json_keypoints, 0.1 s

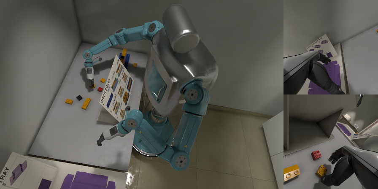R 463 -341 58, 0 0 -100, 26 97 0, 51, tips 15 14 124, 21 80 125, 4 79 125. L 463 233 315, 0 0 -100, -100 0 0, 96, tips 15 12 123, 21 -106 124, 4 -106 125. Base. Camera 525 556 1232, -28 -48 -83, -93 35 11
{"right": {"points": [463.0, -341.5, 178.5, 453.7, -375.6, 58.5, 471.9, -307.3, 58.5], "thumb": [15.0, 13.9, 124.2], "index": [20.8, 79.6, 125.5], "middle": [4.2, 79.5, 125.2]}, "left": {"points": [463.8, 233.2, 434.6, 405.3, 233.1, 314.8, 521.3, 233.1, 314.3], "thumb": [15.2, 12.0, 123.1], "index": [21.2, -105.7, 124.2], "middle": [4.1, -106.2, 125.3]}, "base": [0.0, 0.0, 0.000]}

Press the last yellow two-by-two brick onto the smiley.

{"right": {"points": [463.0, -341.6, 153.5, 455.2, -370.9, 33.5, 470.4, -312.0, 33.5], "thumb": [15.0, 19.0, 124.1], "index": [20.8, 75.4, 125.4], "middle": [4.2, 75.3, 125.2]}, "left": {"points": [463.8, 233.0, 434.7, 405.2, 232.8, 315.0, 521.2, 232.9, 314.5]}, "base": [-0.1, 0.0, 0.000]}
